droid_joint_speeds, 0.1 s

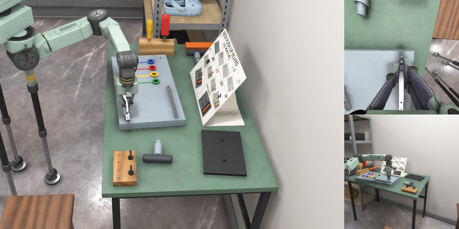R joints -60 102 85 106 77 92 9, 704 48 96, 0 0 -100, -83 -56 0, 8. Torso joints 607. Base. Camera 1365 -1124 1197, -28 71 -64, 91 41 6

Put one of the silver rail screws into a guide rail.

[0.01, -0.03, 0.04, 0.01, 0.05, -0.03, -0.01, 0.95, 0.000, 0.000, 0.000, 0.00]
